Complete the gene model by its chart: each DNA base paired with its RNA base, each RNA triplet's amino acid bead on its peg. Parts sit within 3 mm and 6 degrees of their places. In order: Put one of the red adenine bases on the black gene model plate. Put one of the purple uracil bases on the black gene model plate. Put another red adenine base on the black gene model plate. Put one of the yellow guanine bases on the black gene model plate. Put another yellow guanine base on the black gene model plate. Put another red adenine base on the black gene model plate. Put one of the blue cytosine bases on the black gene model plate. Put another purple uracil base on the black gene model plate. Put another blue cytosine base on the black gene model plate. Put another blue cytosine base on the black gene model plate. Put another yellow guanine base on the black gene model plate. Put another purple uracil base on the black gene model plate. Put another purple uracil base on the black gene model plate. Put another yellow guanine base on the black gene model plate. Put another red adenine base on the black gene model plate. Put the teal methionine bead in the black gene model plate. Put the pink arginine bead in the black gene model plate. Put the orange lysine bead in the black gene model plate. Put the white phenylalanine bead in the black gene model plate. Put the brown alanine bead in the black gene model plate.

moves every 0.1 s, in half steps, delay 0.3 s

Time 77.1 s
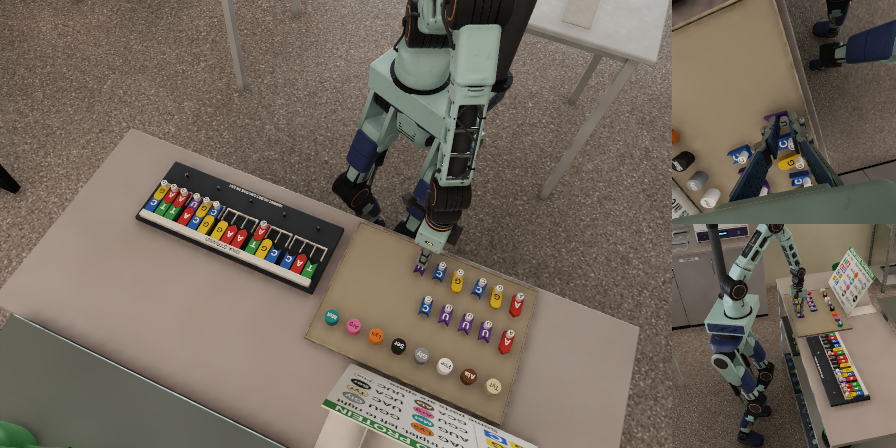C561 R555785387500600500547500588014e553635423

hold
R500486500
R498470501
R491452504
R476442506
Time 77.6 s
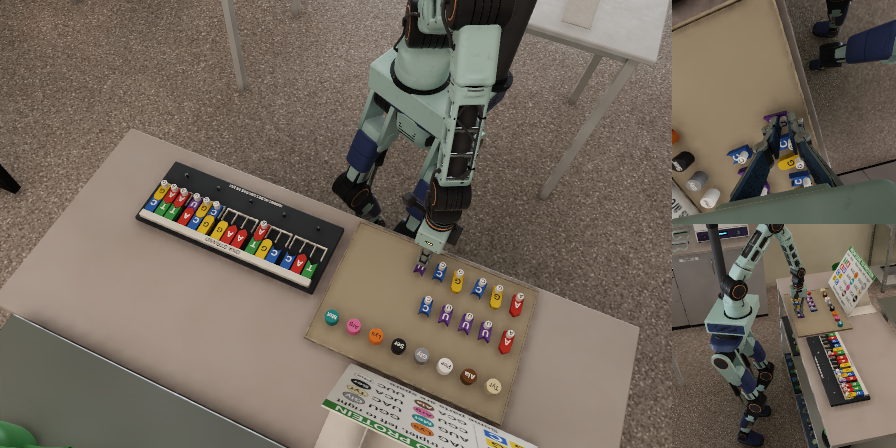C561 R555783387500600500547500588013e553635424

R449448513
R424464520
R406482525500498500500
R397494529
R394500528500498500500
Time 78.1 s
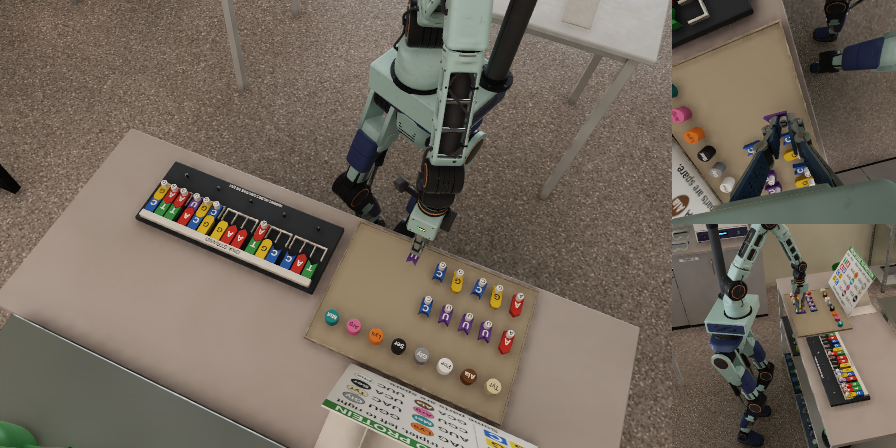C561 R545771390500600500547500588013e547626435

R393500529
R393500529e440504517
R394500528501498502500e441506519
R393500529
R393500529501498502500
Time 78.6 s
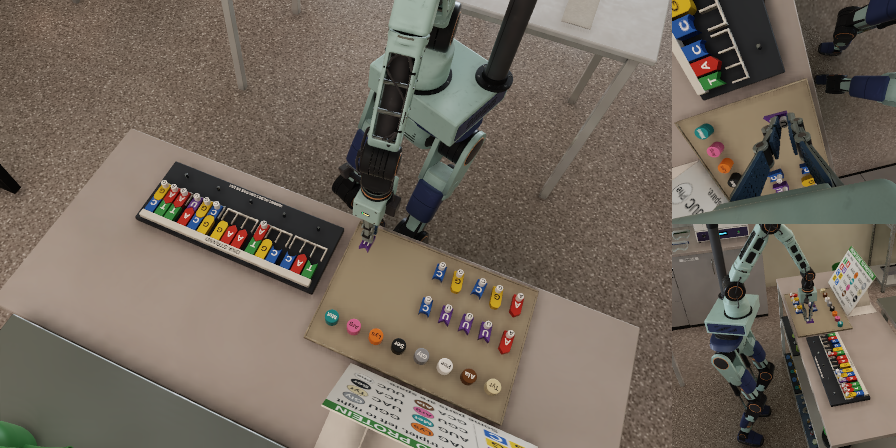C561 R513770398501600500546500589013e531626440

R394500528500498500500
R393500529
R393500531501498502500
R393500529
R394500528501498502500
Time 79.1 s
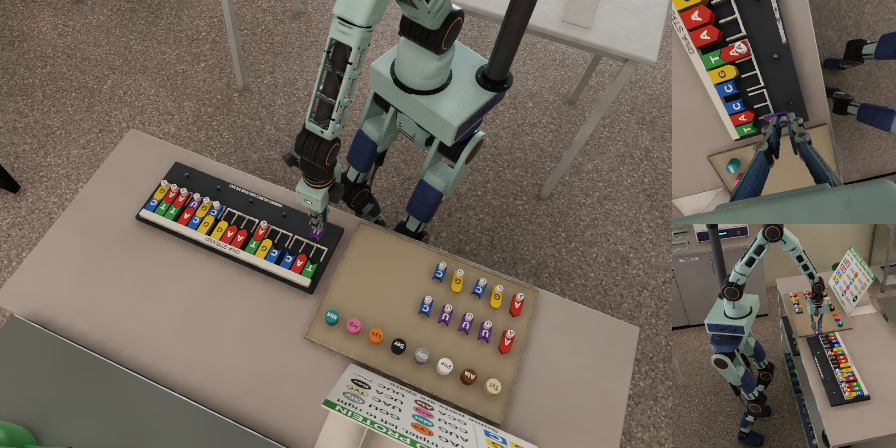C561 R483770405501600500544500590013e515629445

R394502528
R394502528498498501500
R398504526
R414510524
R440518517501498502500
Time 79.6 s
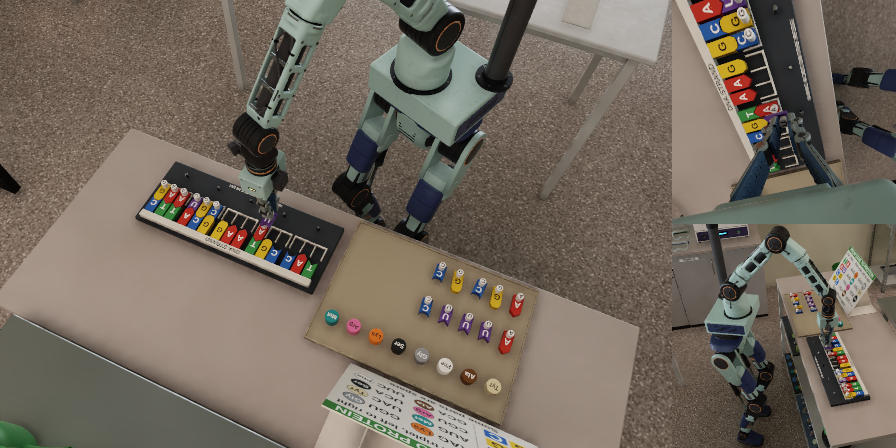C561 R454771412501600500542500591013e501635450

R466520508
R488520503
R500516500
R502512499
R500508500
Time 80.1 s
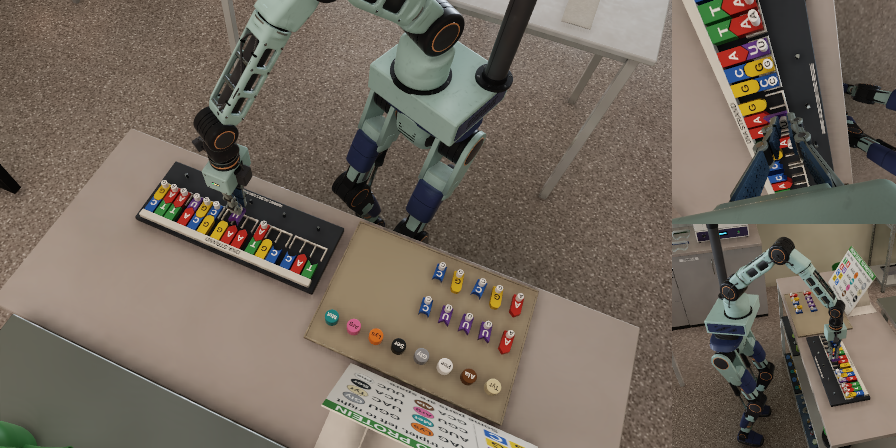C561 R443775415500600500541500591013e493642451

R500504500
hold
hold
R500504500
R500510500
R498512501
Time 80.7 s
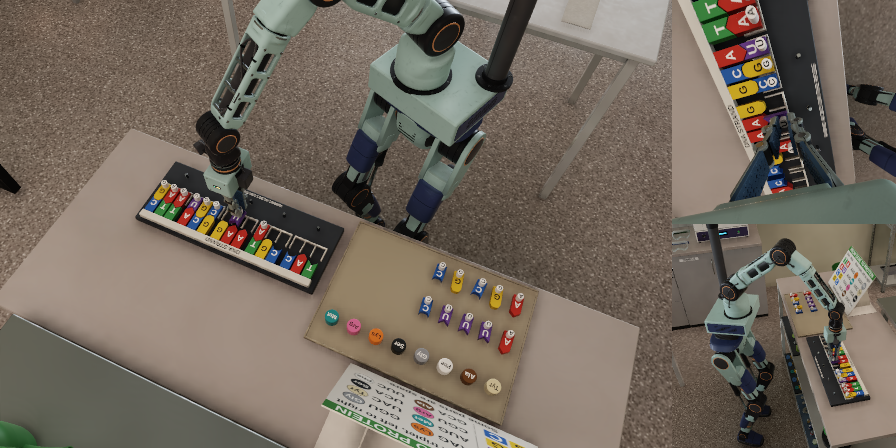C561 R443777415500600500541500591013e492643450

R500512500
R499510498
R498510496
R498510496
R499510498
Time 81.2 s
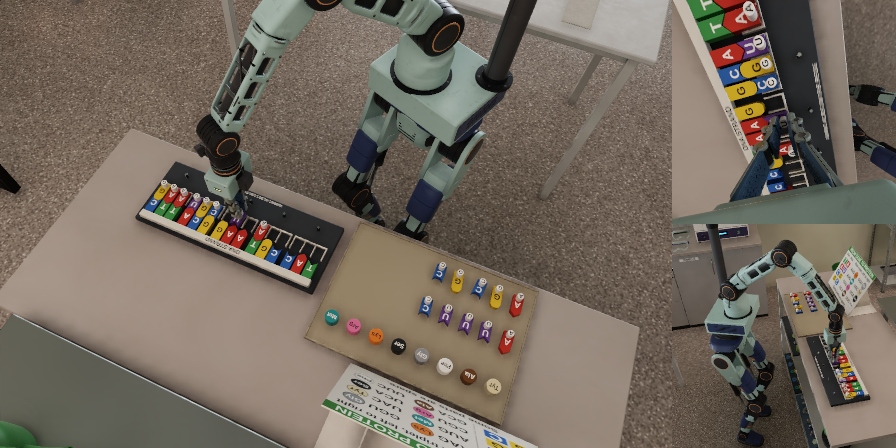C561 R443780415500600500541500591013e491645449

R500510500
R500508500e492504506
R500506500e493504505
hold
hold
